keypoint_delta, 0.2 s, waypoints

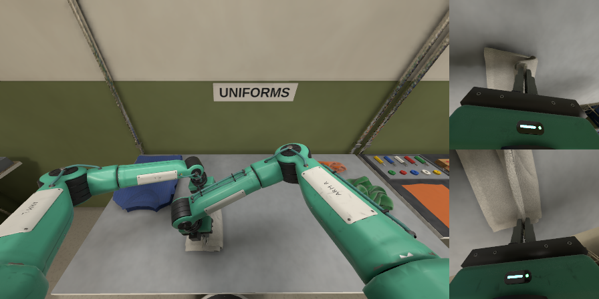R -77 649 241, 24 97 7, 97 -24 -2, 5. L -77 650 405, 23 97 -7, 97 -23 0, 4. Base. Head 0 40. Camera 1536, 0 65 76, 100 0 0

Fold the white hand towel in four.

R481513500512497502503498502 L480513501503499500512498500 B500500500
